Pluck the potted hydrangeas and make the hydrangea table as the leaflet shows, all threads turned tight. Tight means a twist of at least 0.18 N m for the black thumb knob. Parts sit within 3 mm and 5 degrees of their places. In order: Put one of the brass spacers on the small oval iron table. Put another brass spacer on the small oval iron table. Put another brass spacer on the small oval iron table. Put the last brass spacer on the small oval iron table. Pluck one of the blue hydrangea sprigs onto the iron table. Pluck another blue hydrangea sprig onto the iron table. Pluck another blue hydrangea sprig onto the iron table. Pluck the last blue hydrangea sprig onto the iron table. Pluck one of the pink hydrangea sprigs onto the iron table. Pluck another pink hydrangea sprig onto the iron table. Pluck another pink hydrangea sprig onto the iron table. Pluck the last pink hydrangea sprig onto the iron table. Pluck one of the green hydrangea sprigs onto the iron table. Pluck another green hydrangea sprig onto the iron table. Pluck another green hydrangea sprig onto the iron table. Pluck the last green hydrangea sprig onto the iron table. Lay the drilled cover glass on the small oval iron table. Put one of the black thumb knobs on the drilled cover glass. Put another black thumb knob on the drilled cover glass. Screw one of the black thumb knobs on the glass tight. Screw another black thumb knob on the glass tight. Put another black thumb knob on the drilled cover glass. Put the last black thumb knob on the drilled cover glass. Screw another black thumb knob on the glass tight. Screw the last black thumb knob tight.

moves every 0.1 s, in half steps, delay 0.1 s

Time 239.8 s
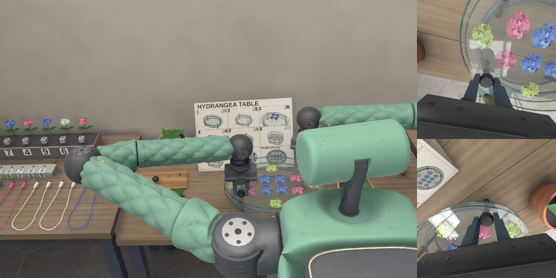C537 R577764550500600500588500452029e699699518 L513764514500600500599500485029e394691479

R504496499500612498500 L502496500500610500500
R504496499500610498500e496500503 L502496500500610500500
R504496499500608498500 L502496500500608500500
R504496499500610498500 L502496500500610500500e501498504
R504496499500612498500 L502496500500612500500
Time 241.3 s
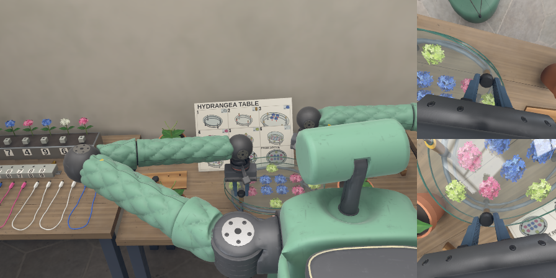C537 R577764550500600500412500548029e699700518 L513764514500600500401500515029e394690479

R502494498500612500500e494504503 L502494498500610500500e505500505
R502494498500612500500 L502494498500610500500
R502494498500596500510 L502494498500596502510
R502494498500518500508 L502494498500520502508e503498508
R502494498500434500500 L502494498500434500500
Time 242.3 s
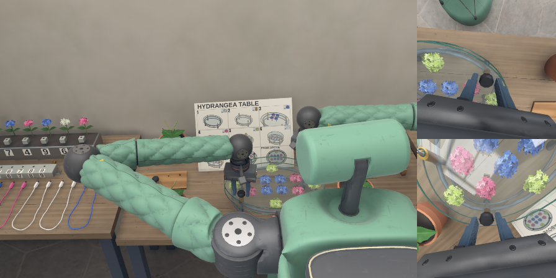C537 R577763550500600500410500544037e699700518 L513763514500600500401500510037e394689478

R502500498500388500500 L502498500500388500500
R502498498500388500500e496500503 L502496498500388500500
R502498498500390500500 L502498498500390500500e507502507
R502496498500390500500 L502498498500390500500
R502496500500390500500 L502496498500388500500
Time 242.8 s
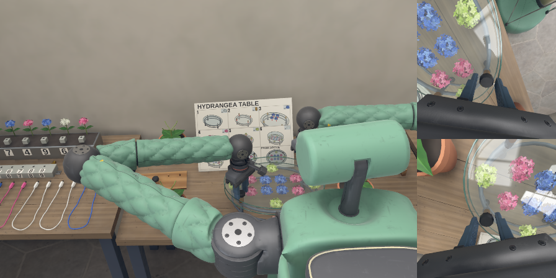C537 R577763550500600500417500444037e699699519 L513764514500600500442500419037e394690478

R502498500500390500500e496502503 L502496498500390500500e503504506
R502498498500388500500 L502498498498388500500
R502496498500388500500 L504498497498390500500e503502508
R502498498500390500500 L502498498500392500500
R502496498500388502500e496502503 L502496498500388500500e505502505
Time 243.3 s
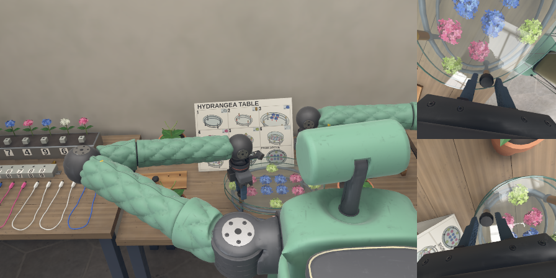C537 R577763550501600500508500400037e699699519 L513764514500600500541500409037e394690479

R504496497500390500500 L502496498500388500500
R504496497500392500500 L502496498500390500500
R502498498498390500500 L502498498500390500500e503504506
R502498500500390500500 L502498500500390500500
R502498500500388500500 L504496499500390500500e505502507
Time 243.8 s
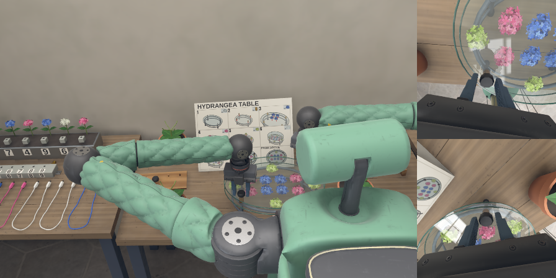C537 R577763550500600500590500456037e699699518 L513763514500600500600500490037e394691478

R502498498500388500500e496500503 L502498498500388500500
R502496498500392500500 L502496498500406500463
R502494498500390500500 L502496498500478500500
R502498498500404500463 L502498498500558500500e503500506
R502498498500480500500 L502496498500594500500
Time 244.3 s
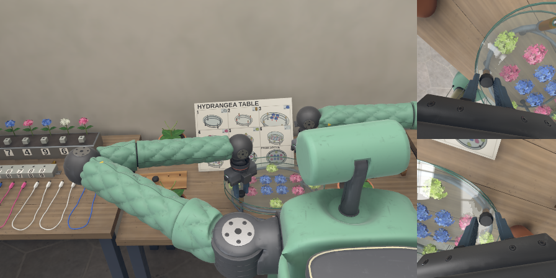C537 R577763550500600500583500556037e699698518 L513764514500600500588500547029e394692478

R502498498500558500500 L502496498500600500500
R502498500500594500500e493504505 L502496498500602500500e505500505
R502498500500600500500 L502496498500600500500
R502498500500602500500 L502496498500600500500e501498504
R502498500500604500500 L502496498500602500500
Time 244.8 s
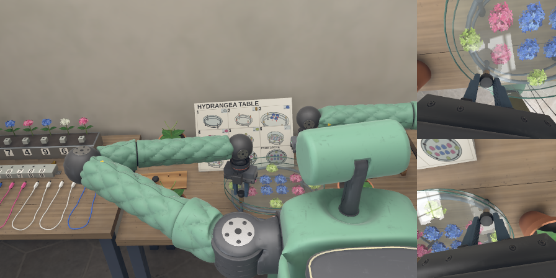C537 R577763550500600500600500500029e699698519 L513764514500600500590500456029e394691479

R504498499500604500500 L502496498500602500500
R504498499502602500500e496504503 L502496498500602500500e505500505
R504498499502602500500 L502496498500600500500
R504498499500602500500 L502496498500600500500e505498505
R504498499500602500500 L502496498500602500500
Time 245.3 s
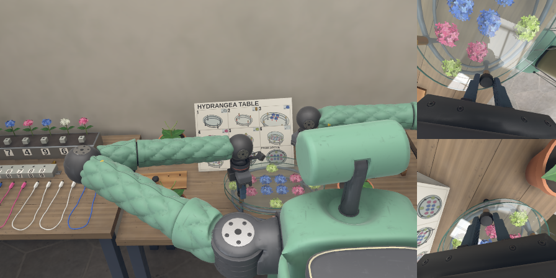C537 R577763550500600500556500417029e699699518 L513764514500600500515500401029e394691479

R504498499500602500500e492504503 L502496498500600500500
R504498499500602498500 L502496498500600500500
R504498499500602498500 L502496498500600500500e505498505
R504498497500604500500 L502496498500602500500
R504498497500604500500e492500503 L502496498500604500500
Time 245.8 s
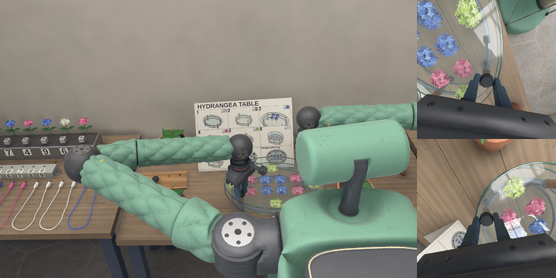C537 R577763550500600500464500407029e699699518 L513764514500600500428500431029e394690479

R504498497500600498500 L502496498500602500500
R504498497500596498500 L502496498502598500500
R504498497500560500500 L502496498502562500500
R504496497500522500500 L502496498500524500500
hold
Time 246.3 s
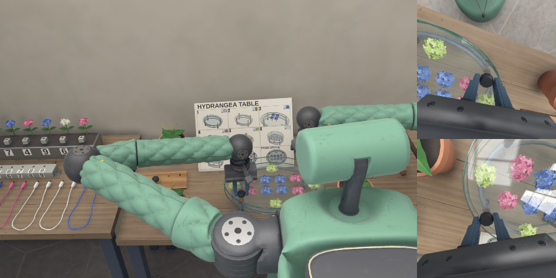C537 R577763550500600500411500455029e699700518 L513764514500600500400500496029e394690479

hold
R504496497500542500500 L502496498500546500500e505494505
R504496497500584500500 L502496498500580500500
R504496497500600500500e495506505 L502496498500558502500
R504496497500602500500 L502496498500522500500
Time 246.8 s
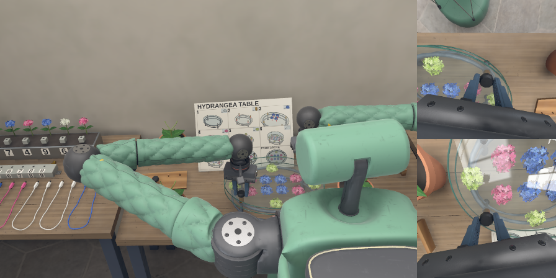C537 R577763550500600500400500495029e699700518 L513764514500600500405500531029e394689479

R504496497500602500500e493504505
R504498499500598498500
R504498499500562498500
hold
hold
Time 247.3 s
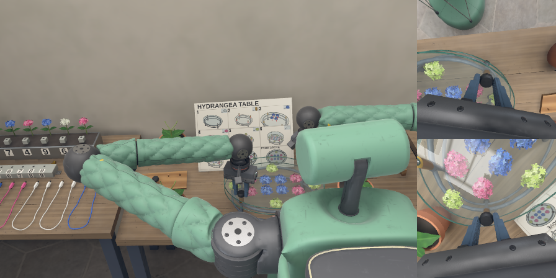C537 R577763550500600500422500563028e699700518 L513764514500600500407500536028e394689479

hold
R502498498500538500500 L502496500502534500500
R502498498500566500500e494504503 L502496500502564500500e503500504
R502498498500548500500 L502498498500548500500
R502496498500520500500 L502498498500520502500
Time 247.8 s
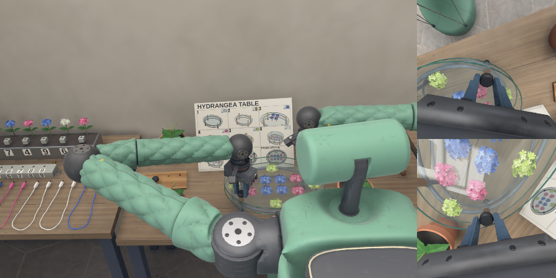C537 R577763550500600500443500582030e699700518 L513764514501600500420500559029e394689479

hold
hold
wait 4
R500496498500502500510 L502498498500502500511
hold
hold
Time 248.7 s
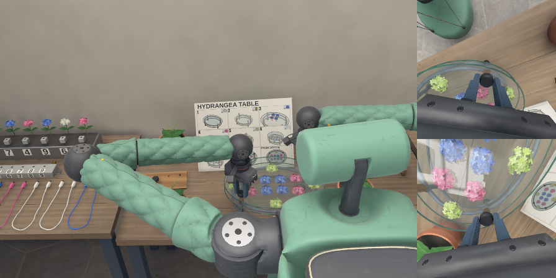C537 R577763550500600500446500584030e699700519 L513764514500600500422500562029e394689479

hold
R504484497 L502482498
R506458497 L502456498
R513446495500494502500 L489448506500494500500
R521454494500482500500 L465466521500484500500
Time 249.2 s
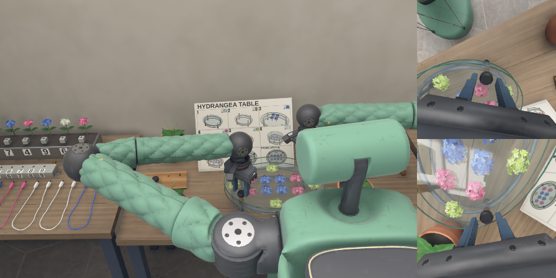C537 R577759550500600500447500585039e699698518 L513760514500600500422500563040e394688478

R529464495500474500500 L440488538500476500500
R534472496500468500500 L422510549500470500500e470516451
R540476495500464500500 L415522555500468500500e475516454
R545478492500464500500 L415524555500468502500e476514458
R555478492500464500500 L413526555500466502500
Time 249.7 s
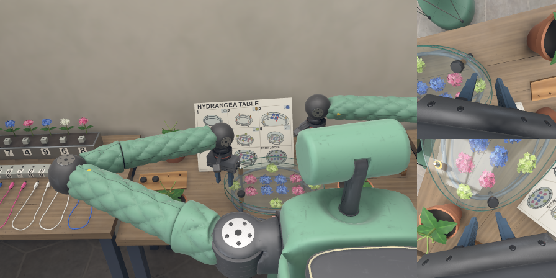C537 R585750549500600500427500569039e706694514 L496758525501600500410501544040e386689465

R559480491500464500500 L413524555502466502500
R563480490500464500500e544492463 L415524555502466502500
R572482491500464500500 L413524555500466500500
R573482490500464500500 L411526555500466500500
R569486489500466500500 L415524555502466502500e497504492
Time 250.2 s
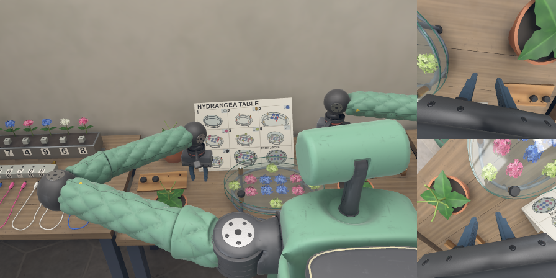C537 R602745547500600500408500540039e720692502 L472766540501600499401501513040e381694454

R566486492500466500500 L415524555502466502500
R564486492500464500500 L413522555500466502500
R559488491500464500500 L413524555500466502500
R557490491500464500500 L413524557502466502500
R555490492500464500500e528500464 L416524552502468500500e508504521
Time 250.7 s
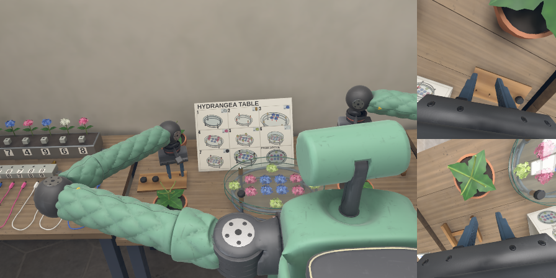C537 R619742545500600500400500507039e732694489 L447774556500600500402500480040e379696451

R559488491500462500500 L415524555500466500500e509502525
R557488491500466500500 L426520548500470502500e511502528
R551490492500468500500 L440516538500476502500
R537492493500476500500 L464506523502486502500
L485500509502494502500
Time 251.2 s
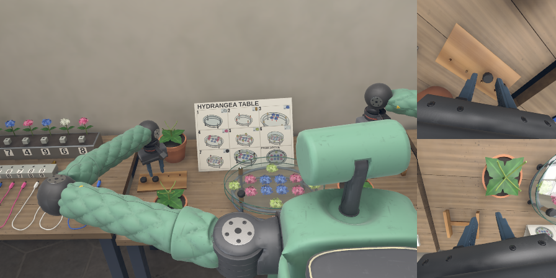C537 R634740544500600500403500474039e741694477 L425781569500600499412500453040e381698454

R504498497
L504496499500500500500
L504496499
hold
hold
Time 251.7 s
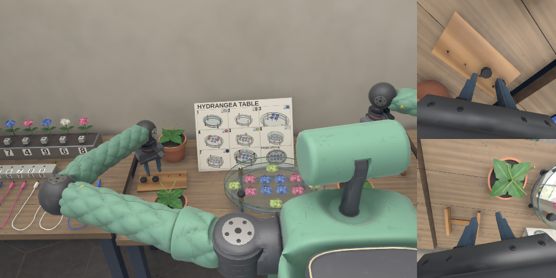C537 R636740543500600500405500470039e742694475 L423781571500600500413500451040e381698454

hold
L502494498
hold
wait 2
L502512498
L502528498
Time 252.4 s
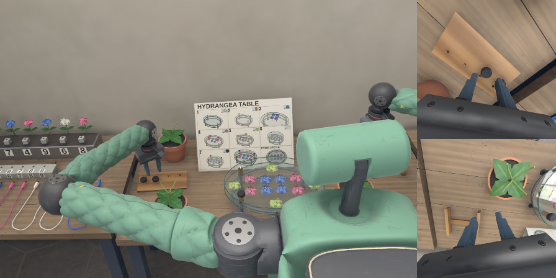C537 R636740543500600500405500470039e742694475 L423781571500600500413500451040e381698454

L502534498
L502532498
L502526498
L502518498
L502508498
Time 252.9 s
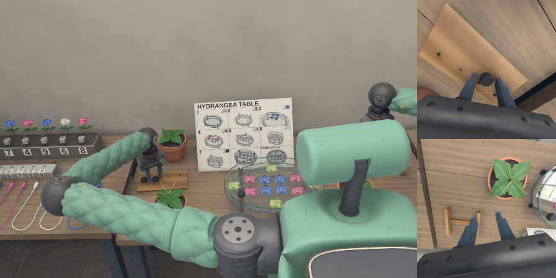C537 R636740543500600500405500470039e742694475 L423791571500600500413500451040e381700456

hold
hold
L502496498500500500461
hold
hold
hold
